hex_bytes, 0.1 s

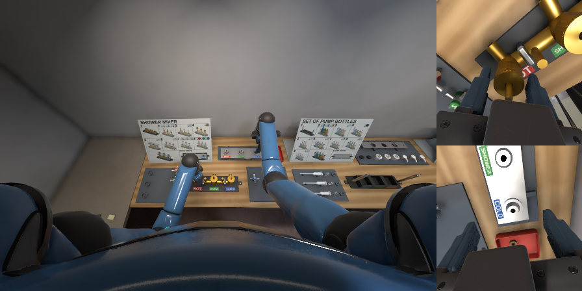R 238 758 497, 0 100 0, 0 0 100, 94. L -125 812 295, 0 100 0, 64 0 -77, 52. Base. Head 0 57. Camera 890, 0 84 54, 100 0 0

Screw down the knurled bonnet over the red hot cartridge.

800800800800800800000800800800801800563711800800800800800
